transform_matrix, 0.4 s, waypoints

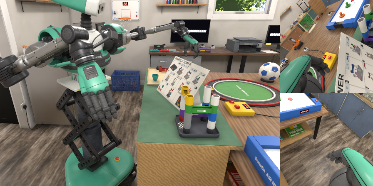R 560 -349 1074, -8 34 -94, 85 -47 -24, 96, tips 15 -12 123, 21 106 124, 4 106 125, -13 107 122, -28 104 102. L 446 517 1065, 1 -1 -100, -100 2 -1, 47, tips 15 -16 124, 24 -78 126, 6 -77 125, -10 -40 66, -21 -39 60. Base. Camera 976 -720 1338, -57 73 -38, 79 61 0
right matrix: 0.525 0.848 -0.076 0.560 0.814 -0.474 0.336 -0.349 0.249 -0.238 -0.939 1.074; gripper: 0.096; thumb: 0.015 -0.012 0.123; index: 0.021 0.106 0.124; middle: 0.004 0.106 0.125; ring: -0.013 0.107 0.122; little: -0.028 0.104 0.102
left matrix: -0.018 -1.000 0.015 0.446 -1.000 0.018 -0.007 0.517 0.006 -0.015 -1.000 1.065; gripper: 0.047; thumb: 0.015 -0.016 0.124; index: 0.024 -0.078 0.126; middle: 0.006 -0.077 0.125; ring: -0.010 -0.040 0.066; little: -0.021 -0.039 0.060
base: 0.000 0.000 0.000

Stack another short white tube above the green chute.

right matrix: 0.525 0.848 -0.076 0.560 0.814 -0.474 0.335 -0.349 0.248 -0.238 -0.939 1.074
left matrix: -0.018 -1.000 0.006 0.349 -1.000 0.018 -0.007 0.633 0.007 -0.006 -1.000 1.055; middle: 0.006 -0.078 0.125; ring: -0.010 -0.041 0.066
